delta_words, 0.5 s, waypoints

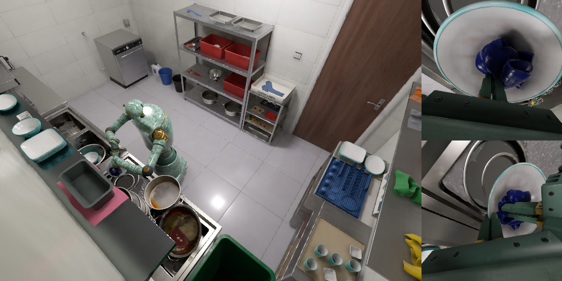R -872 1605 1080, -7 88 -46, 37 -41 -83, 2. L -862 1617 1030, -36 90 25, -87 -23 -43, 5. Base. Camera 2499, 1 76 65, 100 -1 0

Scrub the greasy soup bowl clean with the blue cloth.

R right 2 up 2 away 1 ccw 1 tipright 1 close 2 L left 8 up 4 near 9 tipaway 0 close 1 B500500500
